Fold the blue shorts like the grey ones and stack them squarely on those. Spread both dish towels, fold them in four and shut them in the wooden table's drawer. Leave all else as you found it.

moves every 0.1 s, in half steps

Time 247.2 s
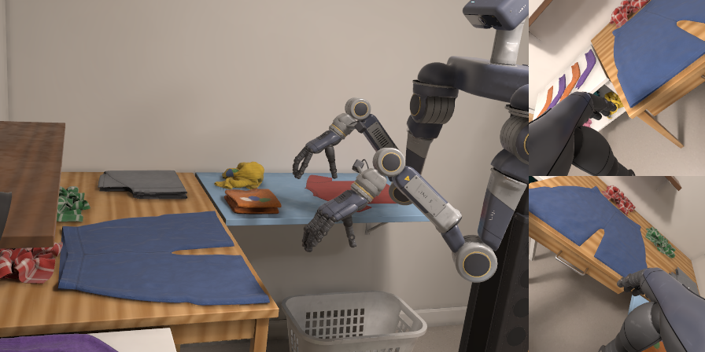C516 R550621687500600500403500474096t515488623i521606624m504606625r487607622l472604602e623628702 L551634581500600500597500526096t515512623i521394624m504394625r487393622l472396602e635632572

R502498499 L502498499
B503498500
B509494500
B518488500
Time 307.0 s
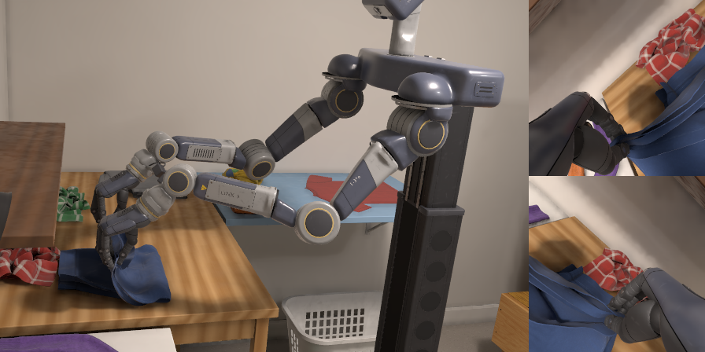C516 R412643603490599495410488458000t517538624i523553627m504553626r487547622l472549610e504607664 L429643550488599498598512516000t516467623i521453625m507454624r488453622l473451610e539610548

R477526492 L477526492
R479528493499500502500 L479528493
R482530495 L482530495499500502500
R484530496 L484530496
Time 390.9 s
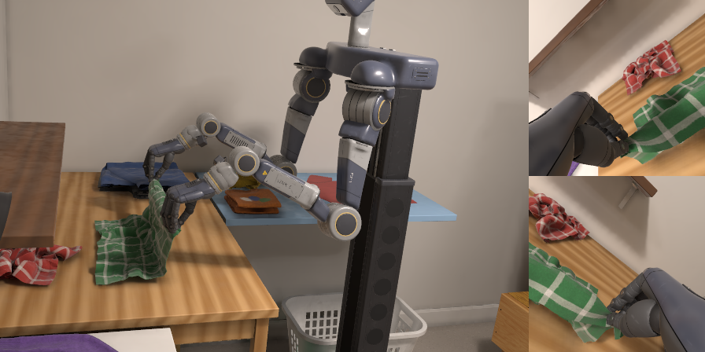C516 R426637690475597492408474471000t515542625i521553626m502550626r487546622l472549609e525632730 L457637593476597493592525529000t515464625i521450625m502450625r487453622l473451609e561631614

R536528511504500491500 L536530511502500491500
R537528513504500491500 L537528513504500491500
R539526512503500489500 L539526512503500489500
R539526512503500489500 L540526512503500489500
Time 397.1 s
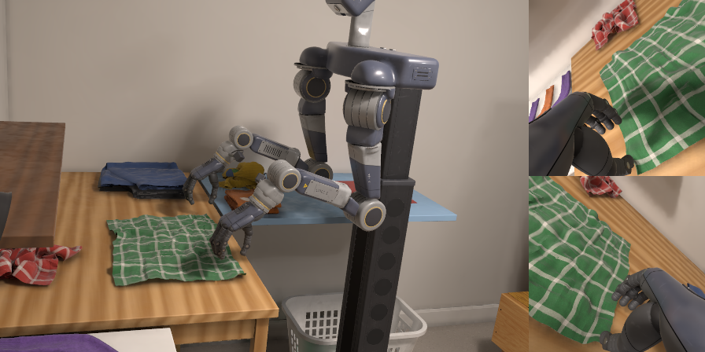C516 R462654701498600499404498470046t515516624i521577626m504577626r488577622l472579609e556633735 L493654604499600499595501530047t515484624i521422625m504422625r488423622l473420609e582632643

B498530473
B498540463
B498549454
B498556448
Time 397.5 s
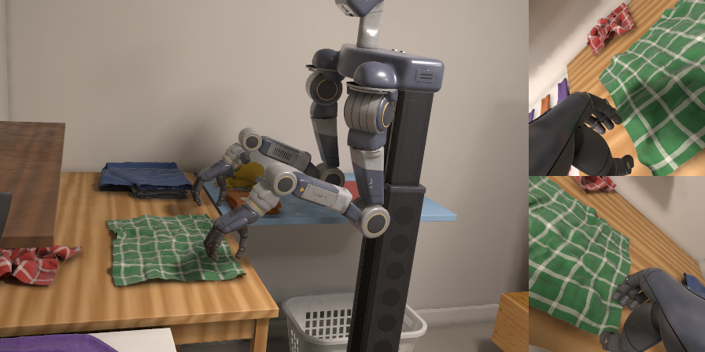C516 R470654698498600499402498482046t515516624i521577626m504577626r488577622l472579609e566633721 L489654598499600499598502519047t515484624i521422625m504422625r488423622l473420609e582632627

B498560444
L500500500 B499561442
B499561442
B498558445
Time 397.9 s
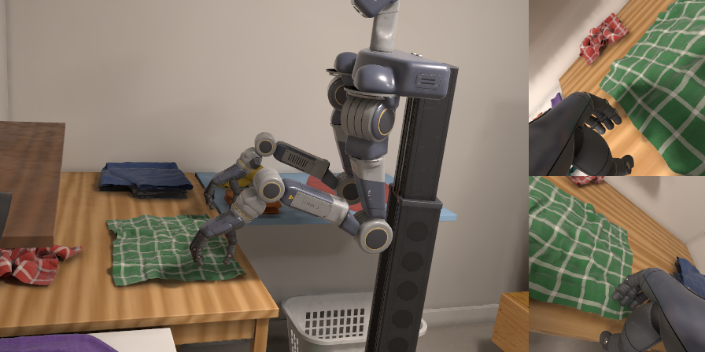C516 R481654690498600500400498499046t515516624i521577626m504577626r488577622l472579609e579633696 L482654588499600500600501501047t515484624i521422625m504422625r488423622l473420609e578632601

B498553450
B498546457
B498537466
R502500506 B499526476
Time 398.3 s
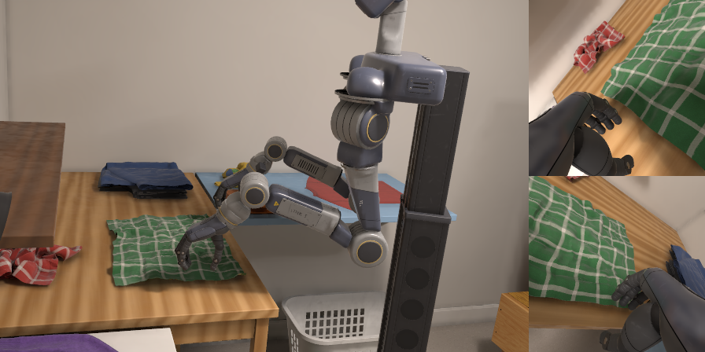C516 R488654682498600501401498513046t515516624i521577626m504577626r488577622l472579609e586633676 L475654581499600500599501488047t515484624i521422625m504422625r488423622l473420609e572632581

B499514486
hold
hold
hold
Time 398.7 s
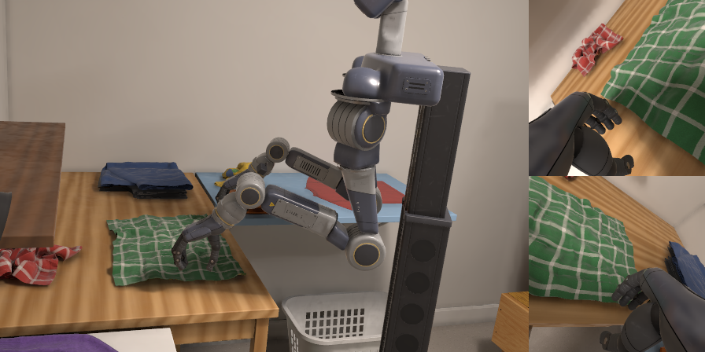C516 R489654682498600500401498515046t515516624i521577626m504577626r488577622l472579609e587633672 L474654581499600500599501485047t515484624i521422625m504422625r488423622l473420609e571632578

hold
hold
hold
hold
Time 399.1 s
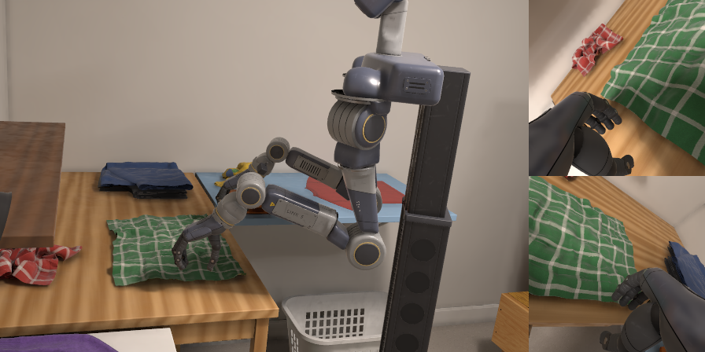C516 R489654682498600500401498515046t515516624i521577626m504577626r488577622l472579609e587633672 L474654581499600500599501485047t515484624i521422625m504422625r488423622l473420609e571632578

hold
hold
R500500494500486500500t500502500i500499500m500499500r500497500l500498500 L489500513499508502500t500499500r500503500l500503500
R498500486501472502500t501509499i500495499m500497499 L474500526497514503500t501491500i500505500m500502500
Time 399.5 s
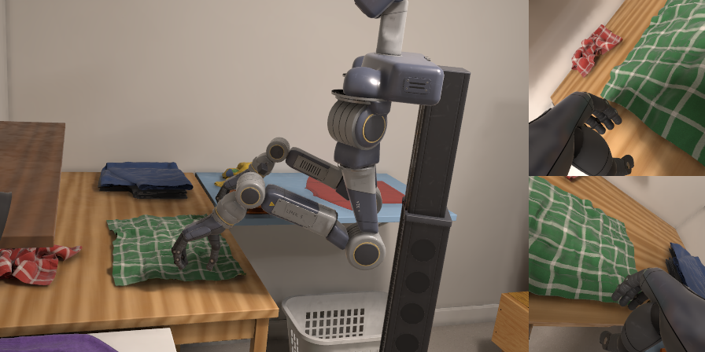C516 R489654681498600500401498511046t515516624i521577626m504577626r488577622l472579609e587633672 L473654582498600500598502483046t515484624i521422625m504422625r488423622l473420609e570633577

R496502485501468502500t500503500i500498500m500498500 L469502529497516503500t500497500i500503500m500503500
R496502485502468501500t501510498i500494499m500496499 L469502529499518502500t500492499i500505499
R498502484502466501500t499498500i500501500m500499500 L469500529499518502500t500502500i500501500
R498500484500466500500i500501500 L470500529497518503500i500499500
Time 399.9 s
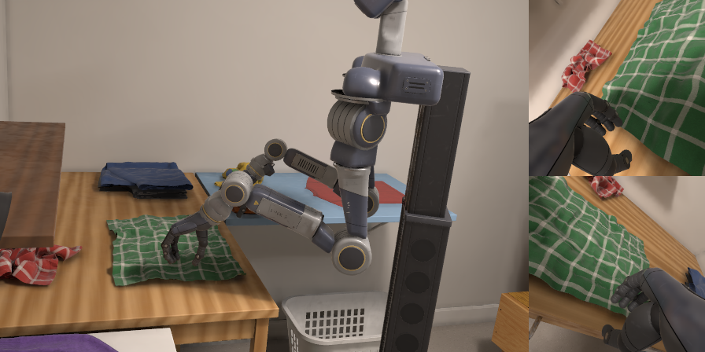C516 R488655678497600501401497485033t516524623i521572625m504573625r488575622l472577609e585633673 L465655589496600498595503470036t515477624i521427625m504425625r488425622l473423609e562634571

R498500486500468500500t499495501m500501500 L470500529497518505500
R498502486501468502500 L469500529497518505500i500499500
R496502485501468502500 L469500531497516503500
R498500484501468502500 L471500531499516502500
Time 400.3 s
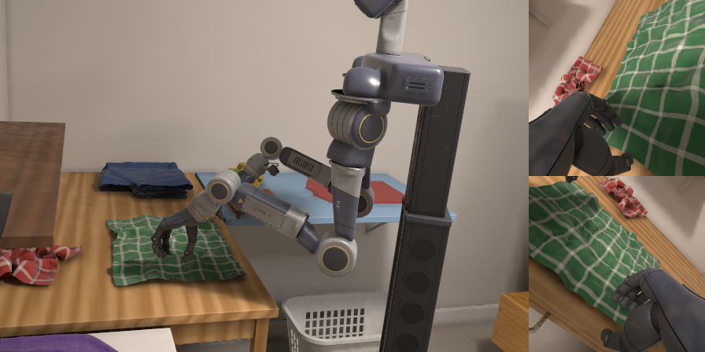C516 R487655675496600500408496461040t515519624i521574625m504574625r488575622l472577609e581634673 L458655595493600496590504457040t515480624i521425625m504425625r488425622l473423609e553634566

R498500484501468502500 L470500529499518504500
R498502484500468500500 L470500529497518505500
R498502484500468500500 L470500529497516503500
R496500485501468502500 L469502529499516502500
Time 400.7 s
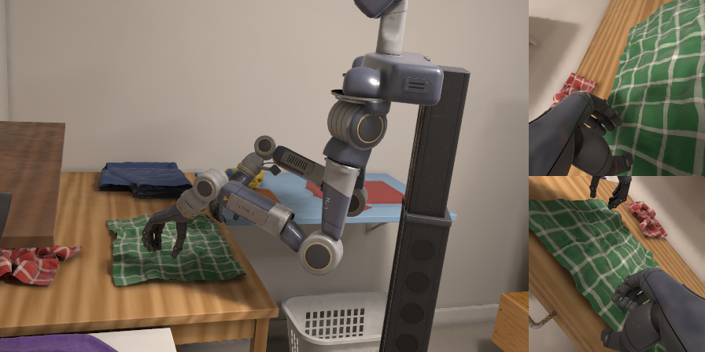C516 R486656671495600500420496440040t515519624i521574625m504574625r488575622l472577609e576634675 L450655602491599495584505445040t515480624i521425625m504425625r488425622l473423609e543632562

R496500485501468502500 L469502529499518504500
R498502486502468499500 L470500529497518505500
R498502486502468499500 L472500528497518503500
R498500484501468502500 L470500529499518502500
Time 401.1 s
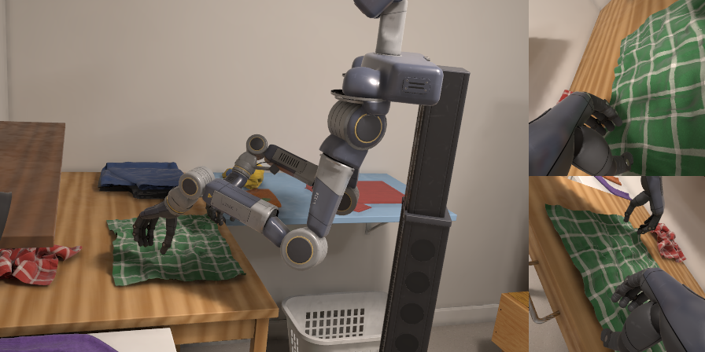C516 R485656668495600500438497422040t515519624i521574625m504574625r488575622l472577609e570634677 L443656608488599494575505434040t515480624i521425625m504425625r488425622l473423609e534629560

R498502484501468502500 L469500529499516504500
R498502484500466500500 L470500529497516505500
R496500485500466500500 L470500529497518503500
R496500486501468502500 L470500529497518503500e453476496
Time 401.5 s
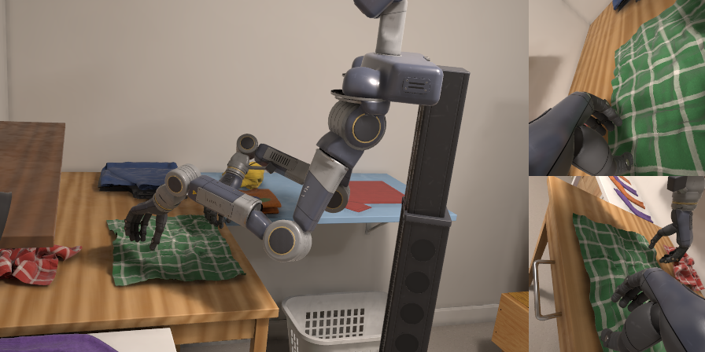C516 R484656664494600499460496408040t515519624i521574625m504574625r488575622l472577609e563633679 L436656615485599494566505425040t515480624i521425625m504425625r488425622l473423609e524625559

R498502484501468502500 L470500529497516505500e454474498
R498502484501468502500 L470500529499516504500e458474505
R498500484502468501500 L470500529499518502500e458474511
R498500486502468499500 L470500529497518503500e458474513
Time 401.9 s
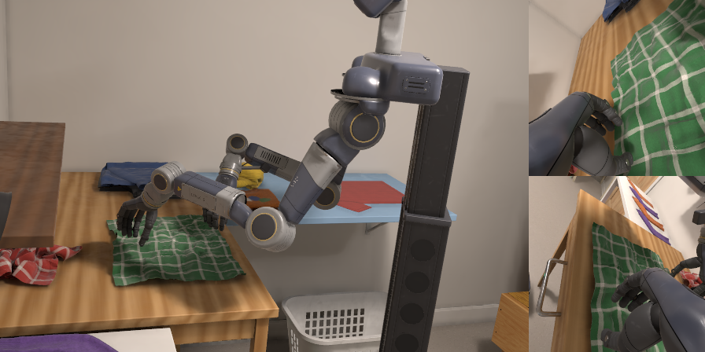C516 R483657661493600498484497401040t515519624i521574625m504574625r488575622l472577609e557631680 L429657622482598494555505417040t515480624i521425625m504425625r488425622l473423609e514620560

R496500486500468500500 L470500529497516505500
R496502485501468502500 L470500529499516504500
R498502484501468502500 L470500529499518502500
R498500484501468502500 L470500529497518503500
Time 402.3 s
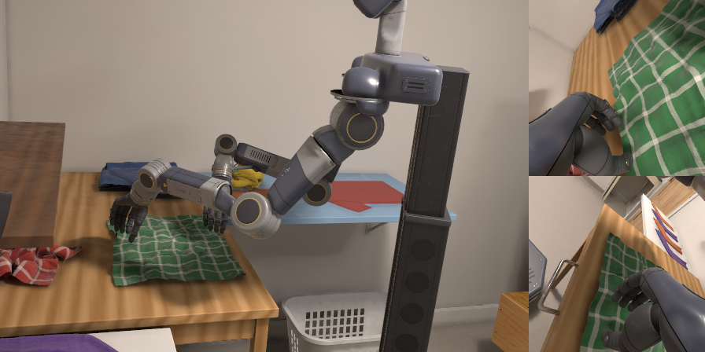C516 R481658657493600497509498400040t515519624i521574625m504574625r488575622l472577609e550629682 L421657628479598495543504410040t515480624i521425625m504425625r488425622l473423609e506613564

R498500484500468500500 L470500529497518503500
R496500486500470500500 L472500526499516504500
R500500492501482502500 L484498517499510502500
hold
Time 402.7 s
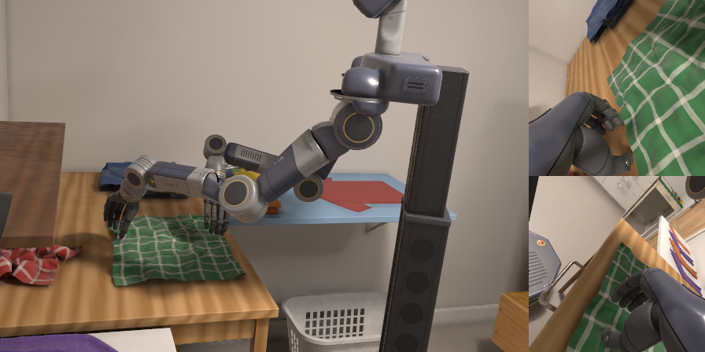C516 R480658655494600496529498404040t515519624i521574625m504574625r488575622l472577609e545627683 L415658634476597495533503406040t515480624i521425625m504425625r488425622l473423609e499607570

R504498499500500500500
hold
hold
hold
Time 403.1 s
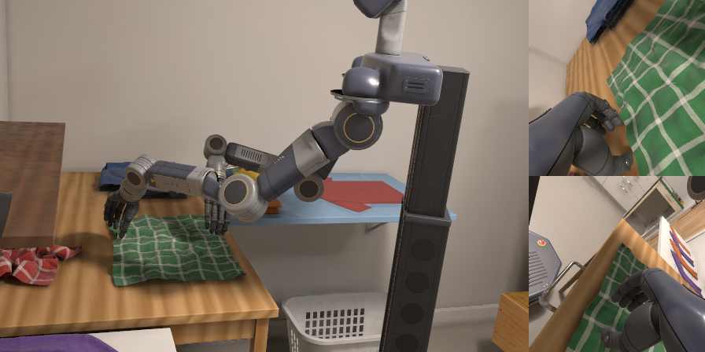C516 R481658654494600496530498404040t515519624i521574625m504574625r488575622l472577609e545627682 L415658633476597495532503405040t515480624i521425625m504425625r488425622l473423609e499607570

R500500500
R500500500
hold
hold
R502514501 L504514499
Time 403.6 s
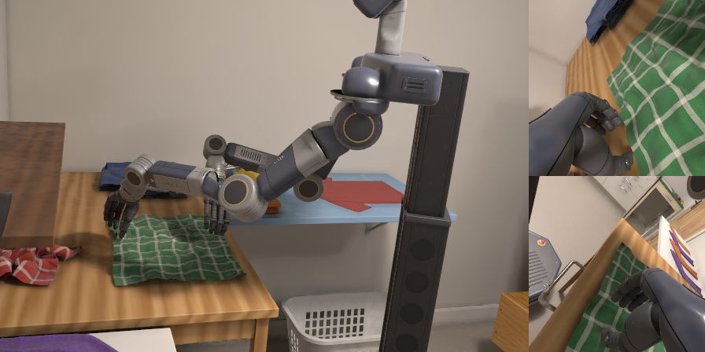C516 R480658654494600496529498404040t515519624i521574625m504574625r488575622l472577609e545627683 L415658633476597495533503405040t515480624i521425625m504425625r488425622l473423609e499607570

R501528502 L504528499
R501534502 L504534501
R502532501 L504532501
R502524501 L504522499
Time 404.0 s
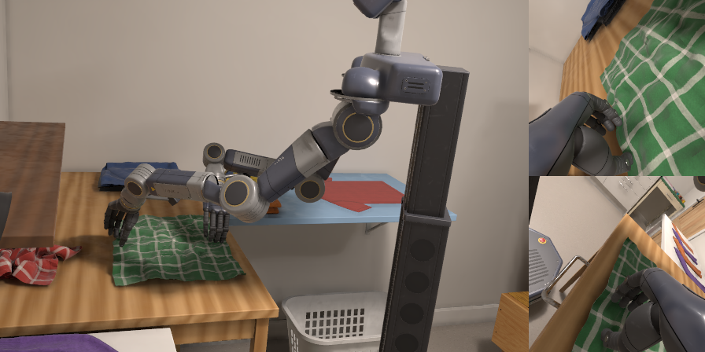C516 R480665655494600496529498404040t515519624i521574625m504574625r488575622l472577609e546628682 L415665634476597495532503405040t515480624i521425625m504425625r488425622l473423609e500608572

R502514501 L504512499
R502510499 L504508499
R502508499 L504508499
R502508499 L502508501
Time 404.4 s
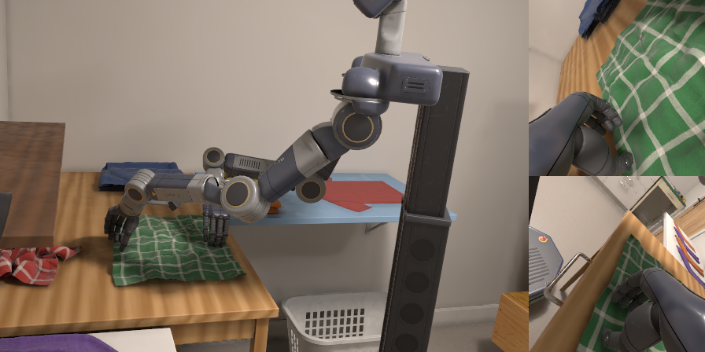C516 R480668655494600496529498404040t515519624i521574625m504574625r488575622l472577609e546628682 L416668633476597495533503405040t515480624i521425625m504425625r488425622l473423609e500608573

R502508499 L502508501
R502506499
hold
hold
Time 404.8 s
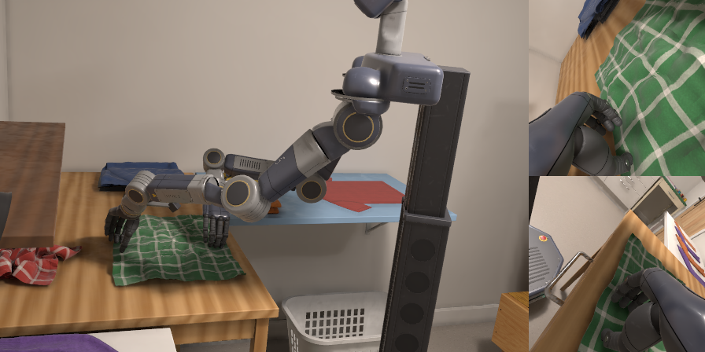C516 R480668655493600496529499404040t514520624i521574625m504574625r488575622l472577609e546628682 L416668634476597495533503406040t515481624i521425625m504425625r488425622l473423609e500608573

Rt501504500i500497500m500496500r500495500l500496500 Lt500497500i500504500m500504500r500505500l500504500
Rt501505500i500496500r500494500 Lt500496500r500506500l500505500
Ri500496500m500496500r500494500l500496500 Li500504500m500504500r500506500l500505500
Ri500496500m500496500r500494500l500495500 Lt500496500i500504500m500504500r500506500l500505500
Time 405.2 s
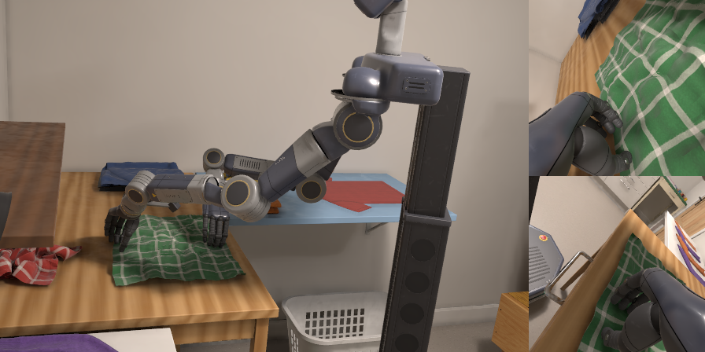C516 R480668655493600497529499404034t515521624i521571625m504570625r488569622l472574609e546628682 L416668634476597495533503406034t515478624i521429625m504429625r488431622l473427609e500608573

Rt500504500i500496500m500496500r500494500l500495500 Lt500496500i500504500m500504500r500506500l500505500
Rt500504500i500496500m500496500r500494500l501495500 Li500504500m500504500r500506500l500505500
Rt501500500i500496500m500496500r500494500l501494500 Lt500496500i500505500m500504500r500506499l500505500
Rt500499500i500496500m500496500r500494500l500494500 Lt500496500m500504500r500506499l500505500
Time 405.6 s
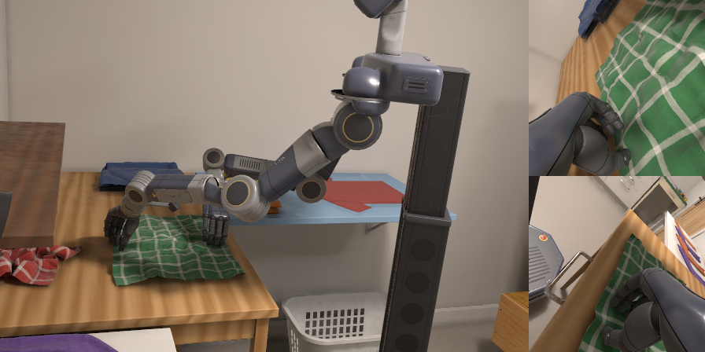C516 R480668655493600497529499404028t515522624i521566625m504565625r488561622l473566609e546628682 L416668634476597495533503406026t515474624i521433625m504435625r488439622l473434609e500608573

Ri500495500m500496500r500494500l500495500 Lt500496500i500505500m500504500r500506500l500505500
Ri500495500m500496500r500494500l500495500 Lt500495500i500506500m500504500l500505500
Ri500495500m500496500r500494499l500494500 Lt500495500m500504500r500505500l500505500
Ri500495500m500495500r500494499l500494500 Lt500495500i501507499m500504500r500505500l500505500
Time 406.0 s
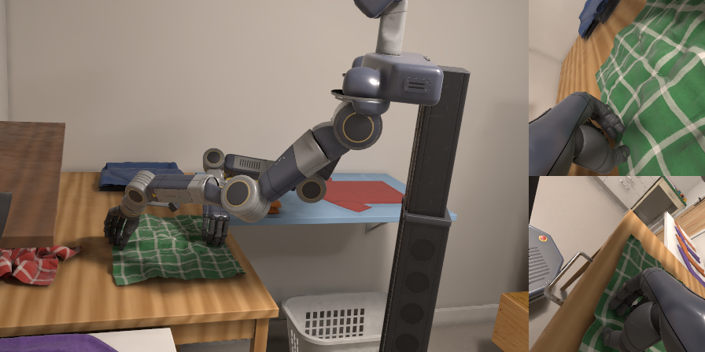C516 R480668655493600496529498404025t514521624i521561626m504560625r488553622l472559609e546628682 L416668634476597496533504406015t515469624i520438626m504440625r488446622l472441609e500608573

Ri500494500m500495500r500494500l500494500 Lt500495500i501507499m500505500r500505500l500505500
Ri500494500m500495500l500494500 Lt501495500i500506500m500505500r500505500l500505500
Ri500493499m500495500r500496500l500494500 Lt501495500i500505500m500505500r500505500l500505500
Ri500492499m500495500l500495500 Lt500495500i500505500m500505500l500505500
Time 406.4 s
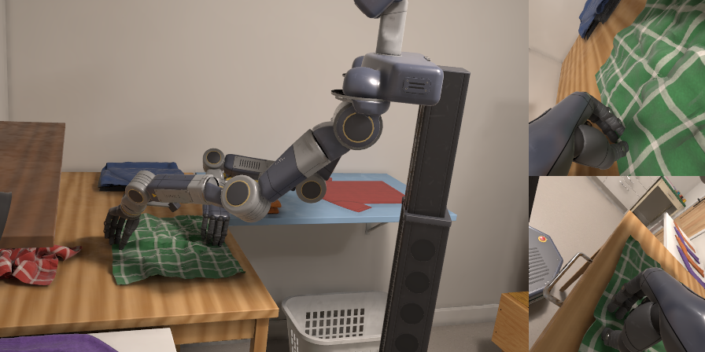C516 R480668655494600496529498404019t514521624i521556626m504553625r488547622l472551610e546628682 L416668634476597496533504406004t515464624i521444626m504446625r488452622l472447609e500608573

Ri500492499m500495500 Lt500495500i500506500m500505500l500505500
Ri500493499m500495500 Lt500494500i500506500m500505500
Ri500493498m500495500 Lt500493499i500508498m500506499
Rt502518497i499491497m500498499 Lt501490497m500503498
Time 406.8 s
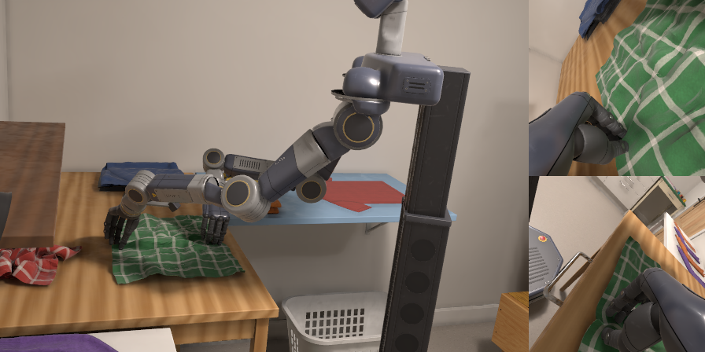C516 R480668655493600496529498404012t514521624i521548625m504547625r488546622l472549610e546628682 L416668634476597495533504406000t515463626i522448626m504449626r488453622l472451609e500608573

Rt503531492i498487494m501495497 L503506497500500500500t502477491i498514494m500507496
Rt504539486i498484492m501492495 Lt504465484i497519492m501510495
Ri499486493 Lt505461481i497521490m501511494
Rt504531487i500484492m501491496
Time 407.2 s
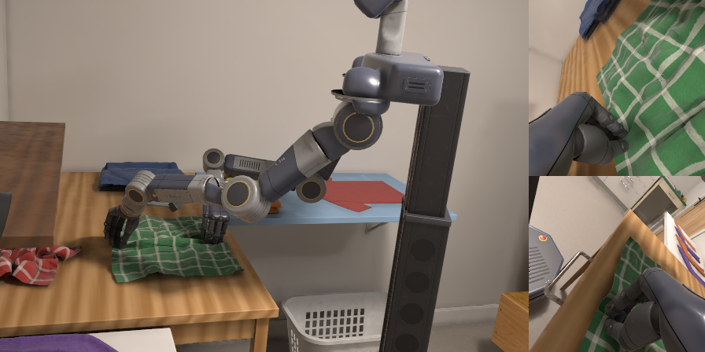C516 R480669655493600496529498404000t515532623i520545624m504548625r488546622l472549610e546628682 L416668634476597496533504406000t515462625i522448626m503448626r488453622l472451609e500608573

Rt504532486m501490495
hold
hold
Rt504533486
